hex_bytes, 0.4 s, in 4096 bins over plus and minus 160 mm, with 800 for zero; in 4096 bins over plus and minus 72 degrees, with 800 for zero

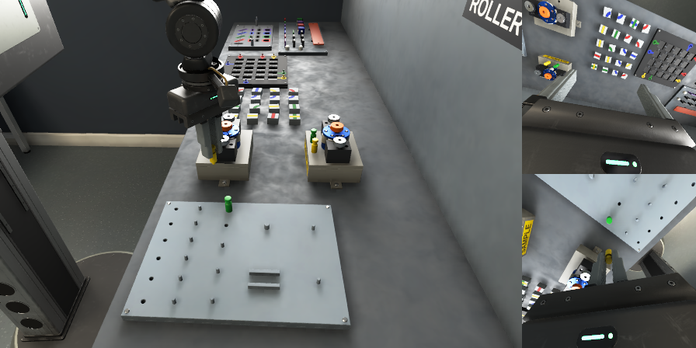R -94 332 500, 0 100 0, -69 0 -72, 12. L -13 117 875, 0 100 0, -4 0 100, 110. Base. Camera 449, -1 62 79, 100 2 0

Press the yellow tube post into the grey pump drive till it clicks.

4335857888037F9545FFF800800800800800800000800800800
